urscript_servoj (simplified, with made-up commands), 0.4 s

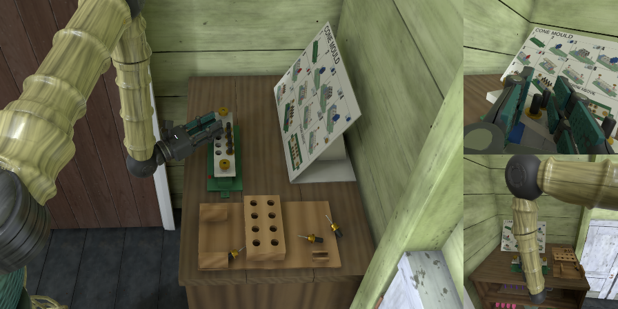R joints 102 -8 2 111 -133 -103 7, 722 -294 926, 78 -61 12, -62 -79 -1, 30. Torso joints 764. Base. Camera -162 -662 1852, 63 22 -74, 33 -94 0
servoj([1.7720, -0.1351, 0.0350, 1.9287, -2.3166, -1.8048, 0.1175])
rq_move(187)
set_torso([0.764])
set_base([0.000, 0.000, 0.0000])

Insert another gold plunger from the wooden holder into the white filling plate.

servoj([1.8032, -0.1339, 0.0691, 2.0015, -2.2922, -1.8138, 0.1451])
set_base([0.000, 0.000, 0.0002])
